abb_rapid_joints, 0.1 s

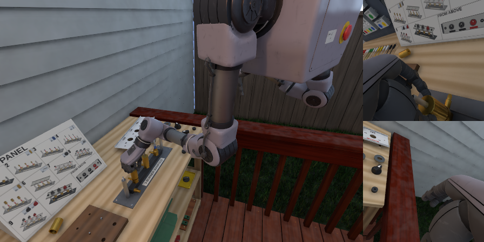R joints -13 21 129 14 -78 13, 400 -330 286, -1 0 -100, 100 0 -1, 96, tips 15 -12 123, 26 105 124, 5 106 125, -16 106 122, -40 102 103. L joints -1 -4 80 -41 -74 86, 402 344 102, -1 0 -100, -23 -97 1, 13, tips 15 -26 124, 22 -65 125, 5 -43 69, -11 -40 61, -27 -37 55. Torso joints 692. Base. Camera -223 548 686, 69 -54 -49, -63 -77 -4
T_ROB_R: MoveAbsJ [-13.1,21.0,129.3,13.8,-77.9,13.3], vmax, fine, tool0;
T_ROB_R: g_MoveTo 96.0;
T_ROB_R: Set_thumb [15.0,-12.1,123.1];
T_ROB_R: Set_index [25.9,105.4,124.4];
T_ROB_R: Set_middle [5.0,106.3,125.3];
T_ROB_R: Set_ring [-16.1,106.2,121.7];
T_ROB_R: Set_little [-39.7,102.0,103.2];
T_ROB_L: MoveAbsJ [-1.5,-3.5,80.1,-41.0,-74.1,86.4], vmax, fine, tool0;
T_ROB_L: g_MoveTo 13.3;
T_ROB_L: Set_thumb [14.9,-25.9,124.2];
T_ROB_L: Set_index [22.1,-64.9,125.3];
T_ROB_L: Set_middle [5.0,-43.5,68.8];
T_ROB_L: Set_ring [-11.4,-39.8,60.9];
T_ROB_L: Set_little [-27.1,-37.5,55.5];
Set_torso [692.2];
Set_base [0.0,0.0,0.0];

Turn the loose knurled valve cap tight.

T_ROB_R: MoveAbsJ [-13.2,20.9,129.3,13.7,-77.8,13.2], vmax, fine, tool0;
T_ROB_R: Set_thumb [15.0,-12.0,123.1];
T_ROB_L: MoveAbsJ [-8.9,0.9,88.9,-29.7,-56.7,57.1], vmax, fine, tool0;
T_ROB_L: g_MoveTo 0.0;
T_ROB_L: Set_thumb [15.4,-36.7,122.1];
T_ROB_L: Set_index [21.1,-54.4,121.6];
T_ROB_L: Set_middle [5.0,-43.5,65.8];
T_ROB_L: Set_ring [-11.4,-40.8,57.9];
T_ROB_L: Set_little [-27.1,-37.5,53.5];
Set_base [-0.2,0.2,0.0];
